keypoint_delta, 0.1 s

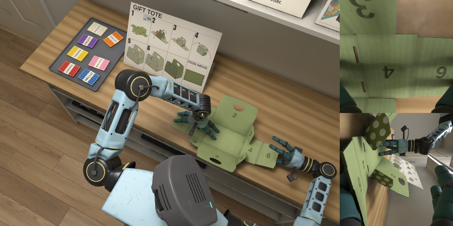R 412 1046 330, -89 4 45, -4 -100 2, 112, tips 19 -66 131, 19 66 131, -19 66 131, -19 -66 131. L 132 1134 457, 0 100 1, -90 -1 44, 112, tips 19 93 114, 19 -95 112, -19 -95 112, -19 94 113. Base. Camera 1929, 1 91 42, 100 -1 0

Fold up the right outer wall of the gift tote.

R466471508499499499501499498t499501500i500499501m500499501r500500500 L503508498496496502495502501t500500500i500500500m500500499r500501499 B500500500
